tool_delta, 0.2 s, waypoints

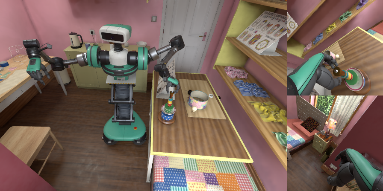R -597 496 719, 17 99 1, 12 -1 -99, 39, tips 15 10 125, 15 83 126, 6 44 74, -10 40 66, -21 39 59. L 231 625 798, 1 100 1, -100 1 -6, 36, tips 16 -22 124, 24 -73 126, 6 -72 125, -10 -40 66, -22 -39 60. Base. Camera 1705, 2 64 77, 100 -3 0

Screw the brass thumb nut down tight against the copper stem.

R500501500500500500501t500500500i500501500m500500500r500500500l501500500 L501500501500500500499t500500500i500502499m500501501r500500500l500500500 B500500500
